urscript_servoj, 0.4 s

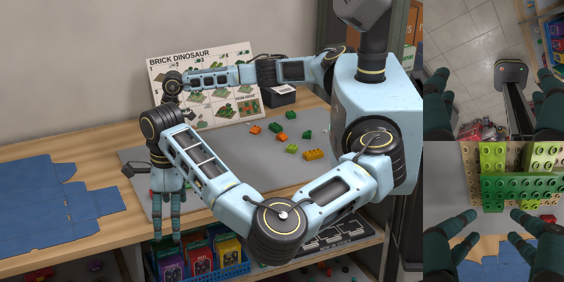R joints 61 48 -60 58 -105 74 74, 604 -399 101, 20 10 -97, -36 93 2, 43, tips 18 -30 131, 19 30 131, -19 28 131, -19 -28 131. L joints 78 47 -60 97 -96 112 -42, 490 228 297, 0 0 -100, 0 -100 0, 112, tips 19 66 131, 19 -66 131, -19 -66 131, -19 66 131. Torso joints 805. Base. Camera 322 1175 1012, 7 -87 -49, -100 -6 -4
servoj([1.0655, 0.8394, -1.0529, 1.0111, -1.8326, 1.2889, 1.2890]) # right
rq_move(157) # right
set_thumb([0.018, -0.030, 0.131]) # right
set_index([0.019, 0.030, 0.131]) # right
set_middle([-0.019, 0.028, 0.131]) # right
set_ring([-0.019, -0.028, 0.131]) # right
servoj([1.3668, 0.8134, -1.0434, 1.7010, -1.6695, 1.9607, -0.7398]) # left
rq_move(0) # left
set_thumb([0.019, 0.066, 0.131]) # left
set_index([0.019, -0.066, 0.131]) # left
set_middle([-0.019, -0.066, 0.131]) # left
set_ring([-0.019, 0.066, 0.131]) # left
set_torso([0.805])
set_base([0.000, 0.000, 0.0000])

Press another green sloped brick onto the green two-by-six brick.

servoj([0.9546, 1.1470, -1.0185, 1.3916, -1.7642, 1.3206, 1.4683]) # right
set_index([0.019, 0.029, 0.131]) # right
set_middle([-0.019, 0.029, 0.131]) # right
set_ring([-0.019, -0.029, 0.131]) # right
servoj([1.3665, 0.8145, -1.0429, 1.7044, -1.6689, 1.9609, -0.7377]) # left
set_base([0.000, 0.000, -0.0002])
